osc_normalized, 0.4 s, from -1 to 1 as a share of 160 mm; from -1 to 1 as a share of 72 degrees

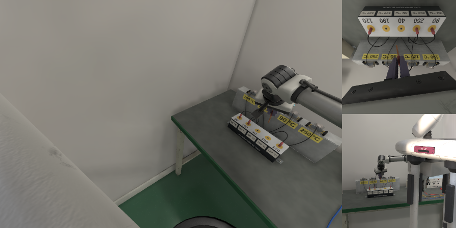R 824 -55 186, 52 -24 -82, 21 97 -14, 7. Base. Camera 238 47 578, 60 41 -69, 56 -83 0

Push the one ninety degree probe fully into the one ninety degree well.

[-0.179, -0.160, -0.188, 0.056, -0.141, -0.103, 1.00, 0.000, 0.000, 0.000]
